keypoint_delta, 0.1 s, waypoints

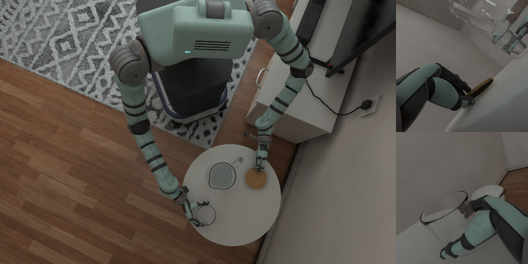R 32 1075 -147, 93 34 -11, -12 1 -99, 73, tips 12 -6 104, 17 81 105, 3 80 105. L 272 1094 47, -11 54 -83, 6 84 54, 7, tips 14 -26 105, 19 -45 106, 4 -46 105. Camera 1615, 0 98 19, 100 0 0

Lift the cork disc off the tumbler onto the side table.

R456480504499500508499500494t500486494i501517494m500518495 L503486525501509505499490493t499503499i499492499m500494500
